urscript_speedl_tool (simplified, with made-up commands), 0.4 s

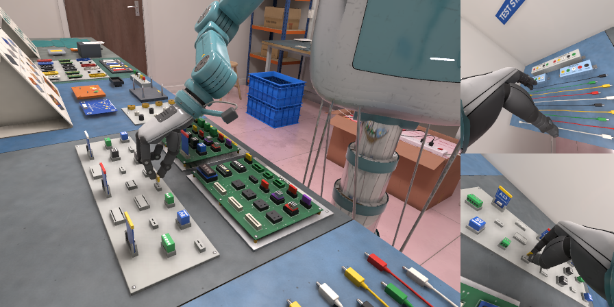R -130 318 507, -11 99 -5, -89 -12 -45, 0, tips 15 38 124, 17 54 125, 7 43 68. L 304 49 205, 0 100 0, 40 0 92, 96, tips 15 12 123, 21 -106 124, 4 -106 125. Base. Camera 356, 3 47 88, 100 -5 0

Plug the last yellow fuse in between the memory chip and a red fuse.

right: speedl(in_tool([0.003, -0.009, -0.011, 0.00, 0.00, 0.00]), a=5)
right: rq_move(255)
right: set_thumb([0.000, 0.000, 0.000])
right: set_index([0.000, 0.000, 0.000])
right: set_middle([0.000, 0.000, -0.008])
left: speedl(in_tool([0.000, 0.000, 0.000, 0.00, 0.00, 0.00]), a=5)
left: rq_move(0)
left: set_thumb([0.000, 0.000, 0.000])
left: set_index([0.000, 0.000, 0.000])
left: set_middle([0.000, 0.000, 0.000])
set_base([0.000, 0.000, 0.000])
